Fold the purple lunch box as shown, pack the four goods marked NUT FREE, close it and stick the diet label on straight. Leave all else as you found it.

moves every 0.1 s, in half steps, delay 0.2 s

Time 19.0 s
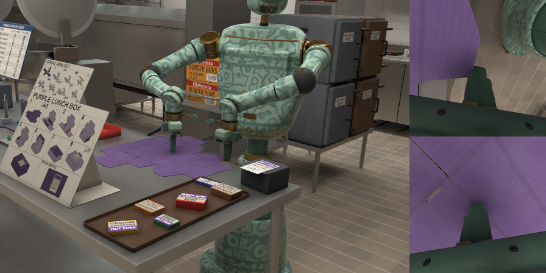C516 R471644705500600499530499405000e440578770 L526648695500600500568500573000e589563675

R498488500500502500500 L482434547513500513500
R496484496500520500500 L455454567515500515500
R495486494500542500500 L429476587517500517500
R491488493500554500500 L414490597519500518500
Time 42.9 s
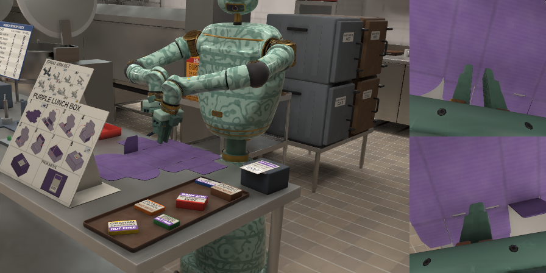C516 R457628714502598480435486426000e421578789 L464626678479596517567501574017e545556660

R594534574464492493500 L488554529515500515500
R580560549464494493500 L487552515507500509500
R561578521470494494500 L491536507504500504500
R535582495480496496500
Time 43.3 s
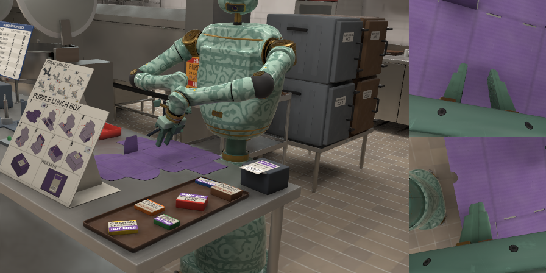C516 R479632733508588453438468429000e425591811 L462634689466589530567501574032e549567661

R517558487488498499500
R506522495
R500504502
hold
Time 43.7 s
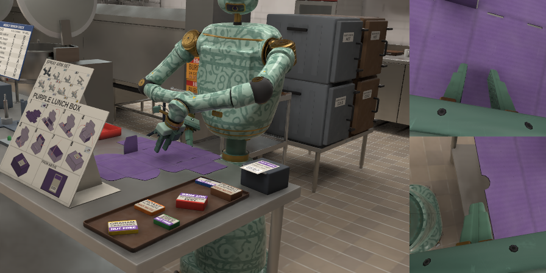C516 R488648733512579439439458433000e433600821 L461638690465588531567500574032e549570662

hold
hold
R493462507 L521492466489500487490
R479428510502500500500 L544484429476502474476
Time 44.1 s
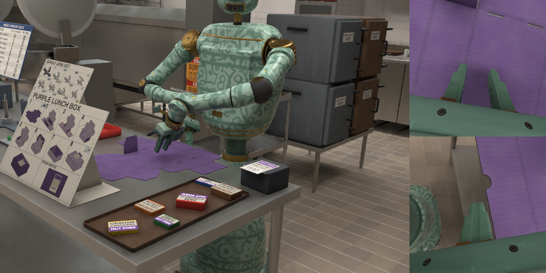C516 R488648734512578439439458433000e433600821 L461638690465588531567501574032e549570662

R449440480516502501500 L556486406467502463500e487438489
R421466439532506505500 L563496395460500455494
R405482414544508506500 L563510389456500452500
R401490408548508506500 L561522395460500455500
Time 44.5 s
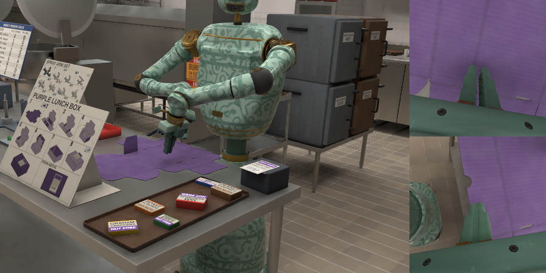C516 R480637731511583445438463431000e428595819 L470636674484598513568501573000e548562660

R399490406548508508500 L556524404469500465500
R401490408548510508500 L549522420482500480500
R409494414542510505500 L532514452491500491500
R418502421536508505500 L511504483
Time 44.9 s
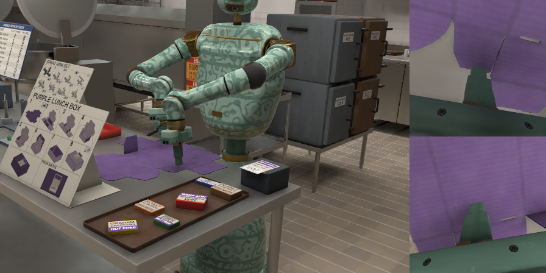C516 R458636711504597478435485425000e423583792 L482640652512599488568500573000e542558662

R435524433522504504500 L500504500
R456548444 L500510502
R477546466 L500514502
R491528487 L498514504
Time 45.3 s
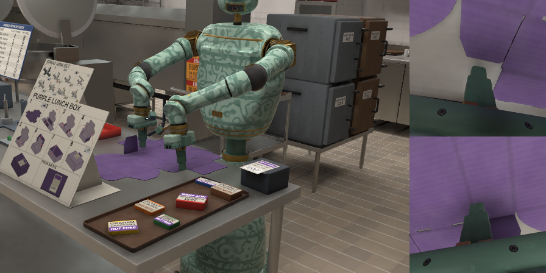C516 R442639694502600500432501427000e431575767 L484643648514598486568500573000e543559662

R498516500 L495508508
R500514504 L491506511
R500512502 L487506515
R500512500 L487506515
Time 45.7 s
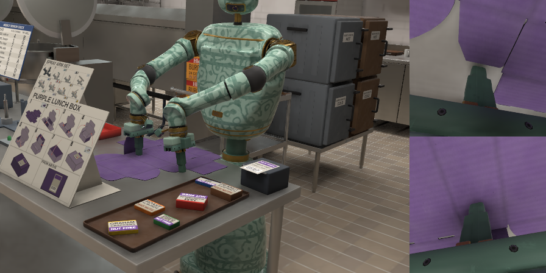C516 R440644691501600500432500427000e437578763 L484644648515598485568501573000e542561663

R502514498 L489506511
R506514496 L489506509
R506514495 L489504509
R506514495500500498500 L489500509
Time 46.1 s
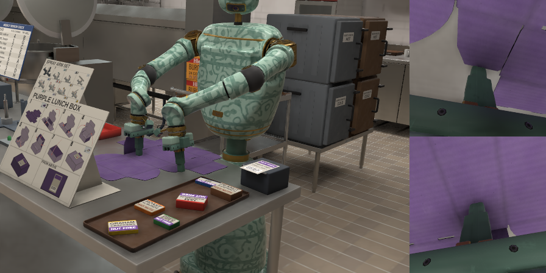C516 R440644691500600500432499427000e437578763 L483644650515598484568501573000e540561664

L489496511
L489492511
L489486511507500507500
L489484509513500513500e519486487
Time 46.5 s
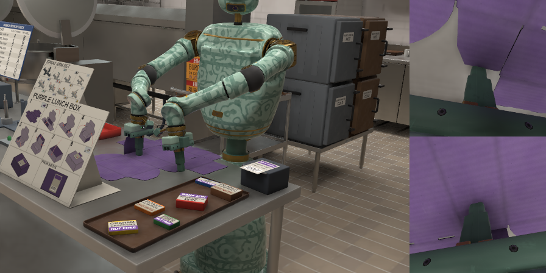C516 R440644691499600501432500427000e438578762 L483644650516597484568501573000e540561664

L489488509511500511500
hold
hold
L489490509515500515500
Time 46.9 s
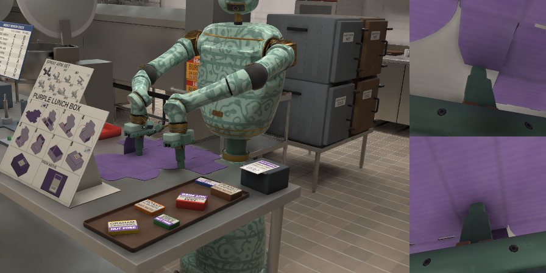C516 R440644691499600501432500427000e438577762 L483641650511599489568501573000e543558662

L487480511524502524500
R504514498 L485474513517502517500
L483472517
R502514500 L478470520
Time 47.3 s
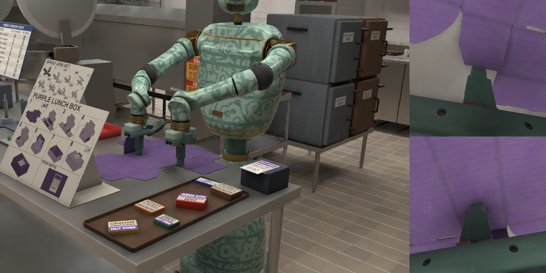C516 R440644691499600501432500427000e438577762 L482638651501600498568500573000e548558659

R500514502 L476474520502500502500
L476482520
R498514504 L476488522
L474498524
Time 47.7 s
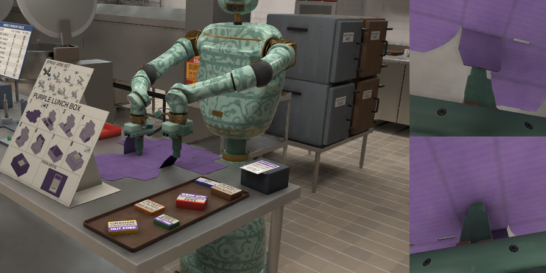C516 R440644691500600500432500427000e437577762 L478632655500600499568501573000e547555659

L472508524
L466510529
L461510535
L459516537
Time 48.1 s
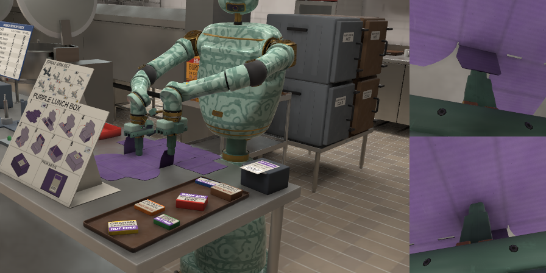C516 R440644691500600500432500427000e437578762 L472632660499600500568501573000e542555662

L461526533
R498512504 L470534526
R498510504 L478536518
R498508504 L487532511
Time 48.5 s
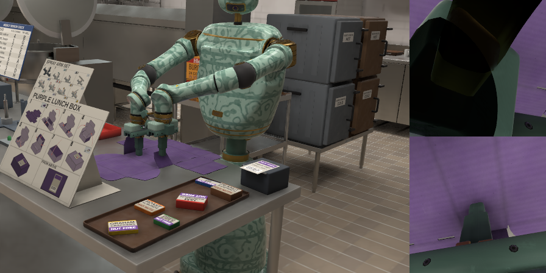C516 R440644691500600500432500427000e437578762 L464637668500600500568500573000e533559668

R498506504 L494526505
R500498504 L498518502
R504486506 L500508500
R517462517 L504490500502500502500e509486489
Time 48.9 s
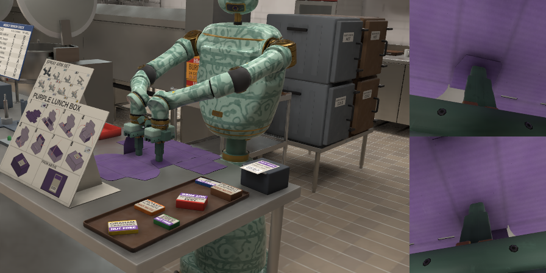C516 R440644691500600500432500427000e437578763 L461643670499600500568501573000e530563672

R535446535 L508466499506500504500
R563458561494500500500 L512440497509500511500
R588480581486498497500 L516432503515500517510
R599496594474494496500 L514438523520500520508
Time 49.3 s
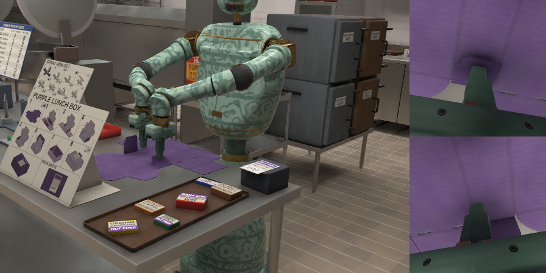C516 R445636696500600498432499427000e432576767 L462638670497600502568501573000e532561669

R603500597462492493500 L511450543522500522517
R604500599456492492500 L505474561522500522500
R605502597454492492500 L498502570520500522512
R601514586456492492500 L493528558520500522500
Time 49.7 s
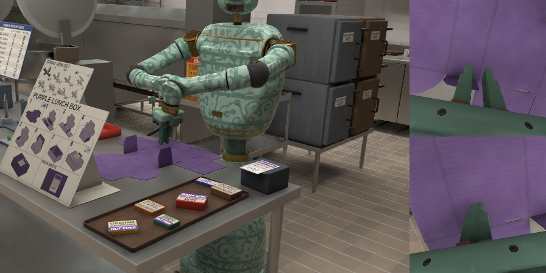C516 R467634716503597475435482426000e423581787 L465626676481597517568501573017e544556661

R591532571458492493500 L491548539518500520504
R561558535466494493500 L488554525513500513500e505546510
R534576503476494494500 L489552515507500507500
R514554495486496497500 L491532507
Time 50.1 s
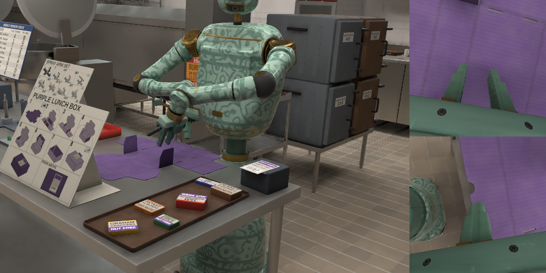C516 R487639733510583446437463432000e427595810 L463633687467590530568501573032e550565660

hold
L502498500500500502500
L502498500
R500502500
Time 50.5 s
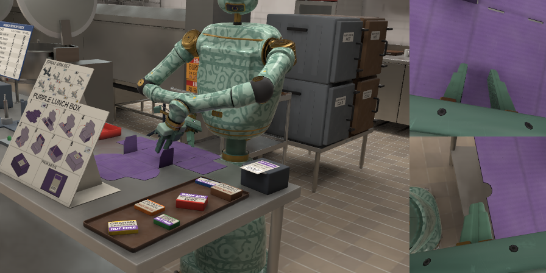C516 R490648732512578439438458434000e432599817 L462638689465588532568500573032e549570662

L500502500
L498514504
L498526506
R496504498 L498524504
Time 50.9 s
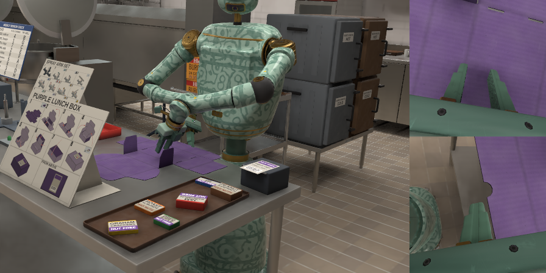C516 R490648732512578439438458434000e432599817 L462639689465588532568501573032e550570662

R490506495 L500518502
R490500495 L500512500
R494492496 L502510500
R496486496 L502512500
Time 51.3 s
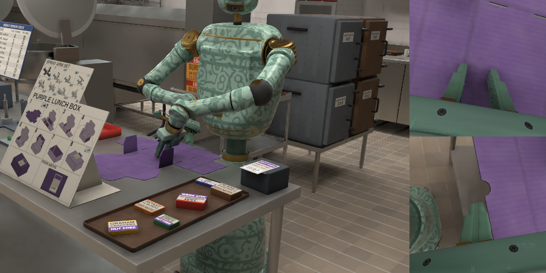C516 R489649732512578439438458434000e432599817 L461643689465588532568501573032e549573663

R498482498
R496476496
R495470494
R493466489
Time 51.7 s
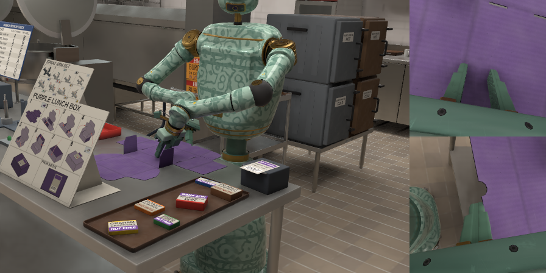C516 R488646731512578439438458434000e431598817 L461644690465588532568501573032e549573663

R489464487
R485466483
R484468479
R480470474
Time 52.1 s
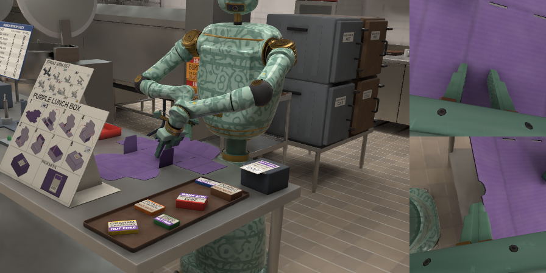C516 R486639730512579439438458434000e429596815 L461644689465588532568501573032e549573663

R476472470
R473480468
R472486470
R472492470
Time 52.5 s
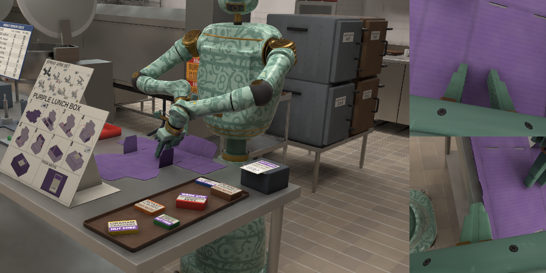C516 R482632725512578439438458434000e425592811 L461644689465588532568501573032e549573663

R471498468
R470504470
R470508470
R459508467e491482489
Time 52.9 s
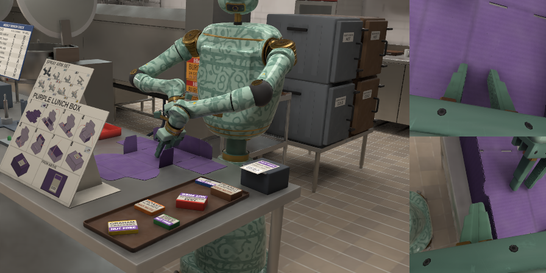C516 R476631718512578439438458433000e423589808 L461644689464588532568501573032e549573663

R447504462e487478489
R455510466e493488491
R470518476e501498492
R483520487e502504496
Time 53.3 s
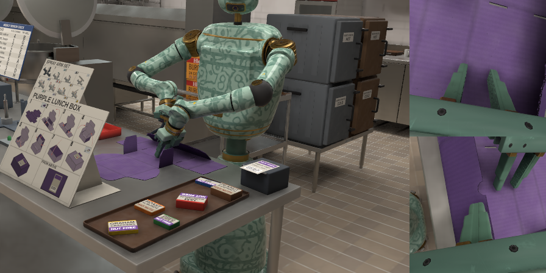C516 R467633711513578439438458433000e421585806 L461644689464588532568501573032e549573663

R491522493
R492524495
R494522498
hold
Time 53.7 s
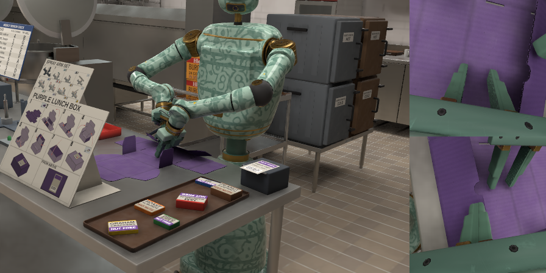C516 R465635709513578438438457434000e421585805 L461644689464588532568501573031e549573663

R496520500
hold
R498512502
R500498504
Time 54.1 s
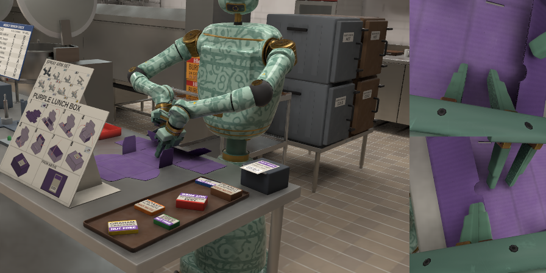C516 R464637708512578438438457434000e422586805 L461644689464588532568501573031e549573663

R507484509502502500500
R530482524
R551488538
R549488540
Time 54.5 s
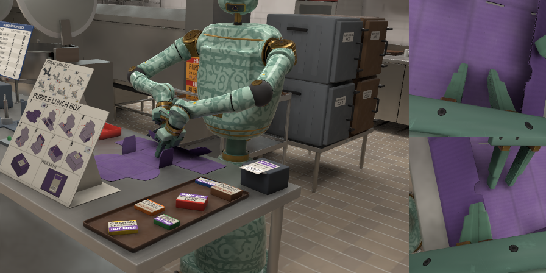C516 R466634710512578438438457434000e421585805 L461644689464588532568501573031e549573663

R534486531
R524490524
R518494520
R517498517
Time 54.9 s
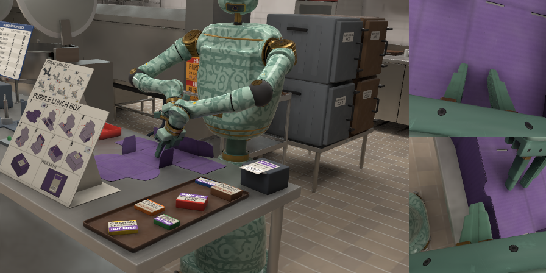C516 R475631717511578438438457434000e423588807 L461644689464588532568501573031e549573663

R515502515
R517504517
R516508523504500500500
R501518542520504506500
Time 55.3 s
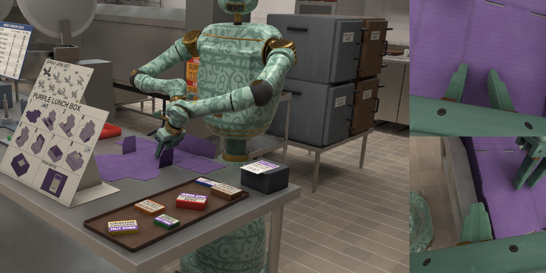C516 R479631721512578439438457434000e424589809 L461644689465588532568501573031e549573663

R479526559537510513500
R462530569547514516500
R452532572553514516500
R441530561553514516500
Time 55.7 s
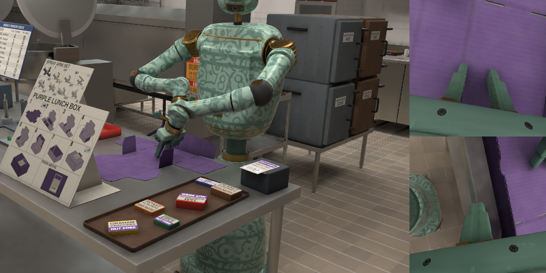C516 R477635732504589454437466430000e424589809 L461644689464588532568501573031e549573663

R440524543545512516500
R462512523527508510500
R487502507
hold
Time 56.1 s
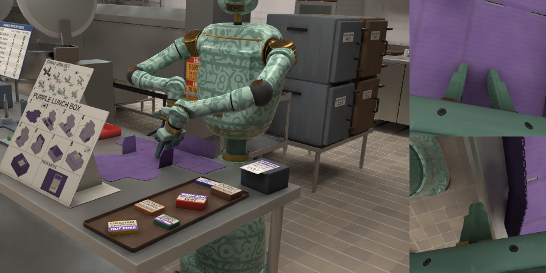C516 R465641743490599486433483428000e421585804 L461644689465588532568501573031e549573663

hold
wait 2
R500502500
R498504500
hold
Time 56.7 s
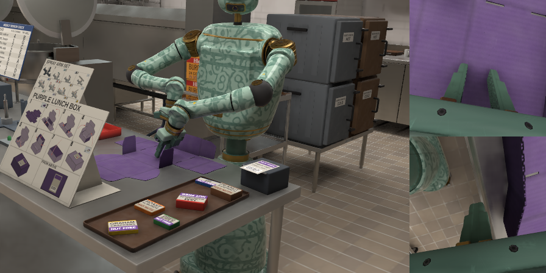C516 R465641744490599488432484428000e421584803 L461644689465588532568501573031e549573663

R500500500
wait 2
R472498498500498500510
R446496494500494500526
R448494492
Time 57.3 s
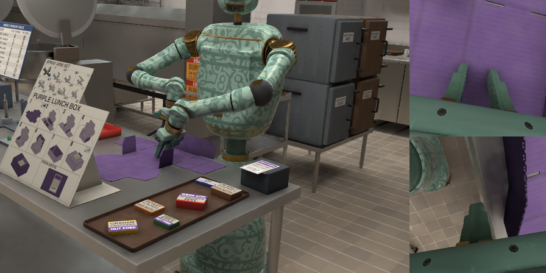C516 R465642744490599488432484428000e421584803 L461644689465588532568501573031e549573663

R467494489500500500516
R481496484
R487496481500500500512
R494496475
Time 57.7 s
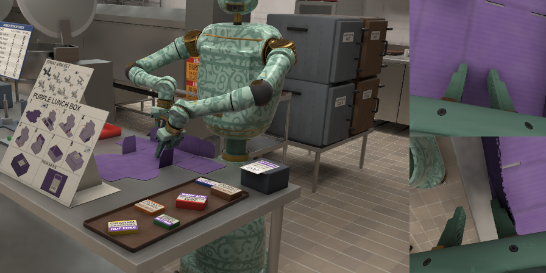C516 R455641742490599488434485426042e419581808 L461644689465588532568501573031e549573663

R500496472
R509498467500500500503
R515500459
R519498463
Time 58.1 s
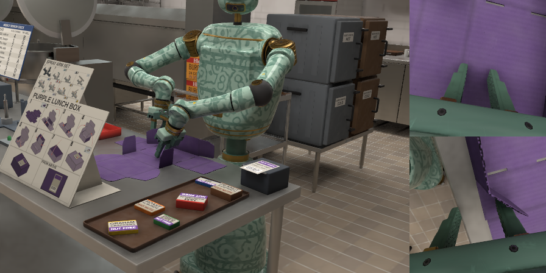C516 R454640738490599488434485426053e419580804 L461644689465588532568501573031e549573663

R521498470500500500492
R522498476
R524500478500500500477
R526500482
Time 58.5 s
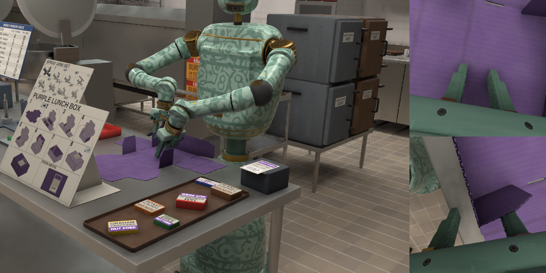C516 R458640730490599489434485426055e421581795 L461644689465588532568501573031e549573663

R523500488498500500484
R519500491
R514502495
hold
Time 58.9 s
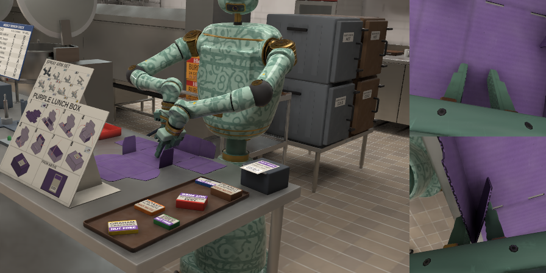C516 R463640726490599488434485427016e423582789 L461644689465588532568501573031e549573663

R500500500500500500522 L502506502
R488498503 L508476499
R477498506500500500528 L514442495498500498495
R471496512 L519414491490500495500
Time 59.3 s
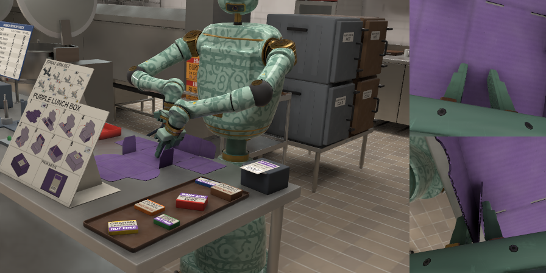C516 R465640725490599488434484427023e424583788 L461644689465588532568501573031e549573663

R464498519 L529408494481498488483e506416476
R460498527 L554422508477496484500
R458500529502500498500 L580442523475496484486
R456508519513498489500 L604464532473496484500
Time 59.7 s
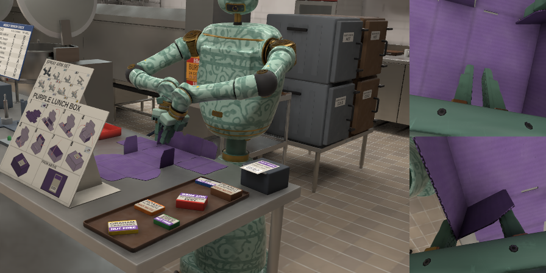C516 R458639727490599488434484427051e421581793 L466627688468592525567504574014e552561658

R454516504524500482503 L615484541473496482500
R451518482517500485500 L619494544474496480500
R454516468 L615498541473498482500
R474512478 L607512537479498484500
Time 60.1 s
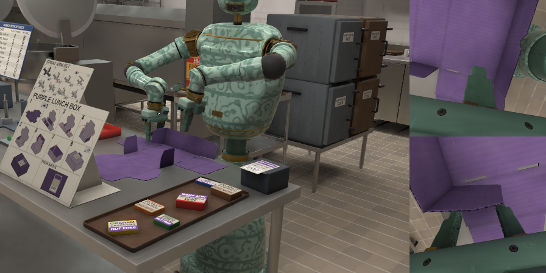C516 R448641731498600497433497425053e419579798 L486619694478597505566511575000e558547655

R491510489 L594534532487498489500
R498510496 L551564512
R500510500 L510588495
R500512500 L493592487
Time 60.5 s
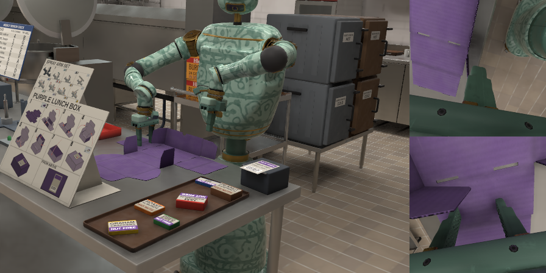C516 R441644727501600500434500425053e420579795 L509622702488599489565517574000e558543655

L489576483498500498510
L496542474500500500509
L503510462500500502515
L501496462
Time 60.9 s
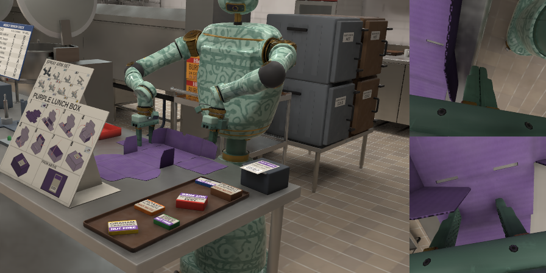C516 R441644727500600500434500425053e420579795 L510640700489599488566516574011e557556656

L492494469500500500520
L486494479
L481496484500500500513
L475496490
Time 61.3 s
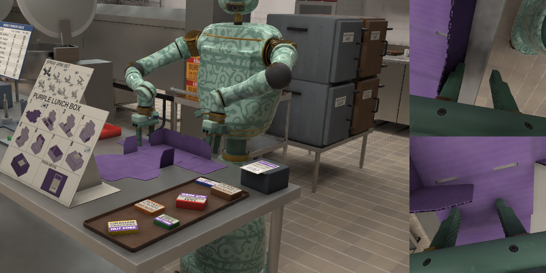C516 R441644727500600500434500425053e420579795 L510641693489599488566516574041e563556654

L472496498
L466498503
L461498509
L461496513
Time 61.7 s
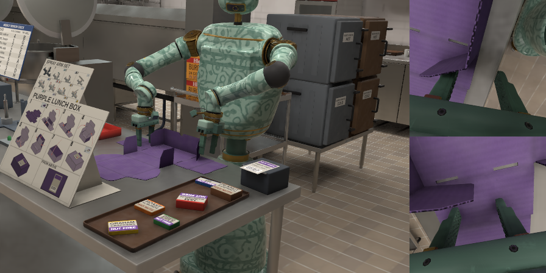C516 R441644726500600500433500425053e420579795 L505640691489599488566516574054e560555655

L467498515500500500494
L470500520
L474500522500500500481
L478500522
